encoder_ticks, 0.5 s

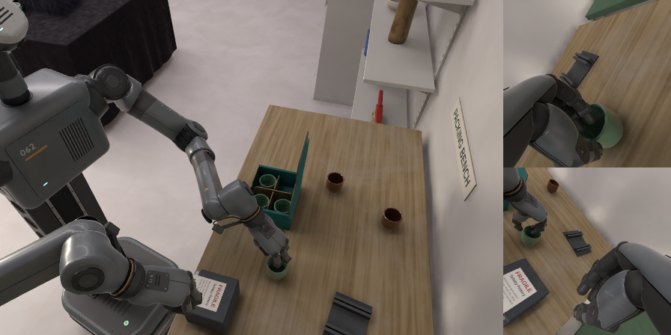R joints 61 68 -47 115 76 -67 25, 600 -140 270, -1 0 -100, 82 57 -1, 11, tips 16 33 124, 25 61 125, 6 61 124, -13 40 67. L joints 34 29 -38 91 16 -70 31, 670 142 69, 8 15 -99, -98 21 -4, 24, tips 17 -27 123, 25 -67 124, 6 -67 124, -13 -41 67. Torso joints 649. Base. Camera 871 -308 941, -35 60 -72, 86 50 0
2737,2823,1517,3351,2912,1288,2330,11,16,33,124,25,61,125,6,61,124,-13,40,67,2438,2381,1619,3089,2232,1251,2405,24,17,-27,123,25,-67,124,6,-67,124,-13,-41,67,649,0,0,2048

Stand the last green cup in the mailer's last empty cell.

2737,2823,1517,3351,2913,1289,2330,12,16,33,124,25,61,125,6,61,124,-13,41,67,2429,2373,1610,3069,2218,1276,2410,24,17,-26,123,26,-67,124,6,-67,124,-13,-41,66,649,0,0,2048
